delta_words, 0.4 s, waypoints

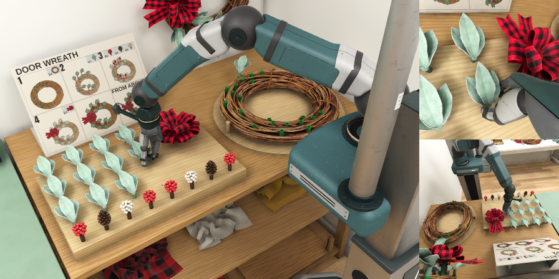R -224 920 1004, -27 80 -54, 36 60 72, 0, tips 17 47 121, 17 68 108, 6 43 74. Base. Camera 940, -2 64 77, 100 3 0

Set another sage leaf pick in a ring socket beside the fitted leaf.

R up 4t502510495i500499500m500500501 B500500500
